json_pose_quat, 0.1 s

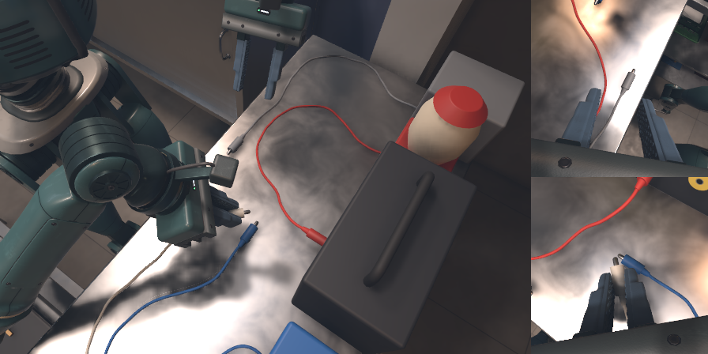R 495 -122 1091, 40 33 -85, 62 -79 -1, 13. L 439 59 1136, 8 -53 -84, -99 -14 -1, 38. Camera 616 -280 1566, -19 43 -88, 89 45 3
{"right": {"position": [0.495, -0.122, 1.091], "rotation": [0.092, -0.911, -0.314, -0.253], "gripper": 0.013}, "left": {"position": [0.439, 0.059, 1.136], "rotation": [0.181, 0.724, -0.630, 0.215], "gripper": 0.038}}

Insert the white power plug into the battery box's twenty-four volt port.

{"right": {"position": [0.512, -0.126, 1.091], "rotation": [0.057, -0.941, -0.205, -0.263], "gripper": 0.000}}
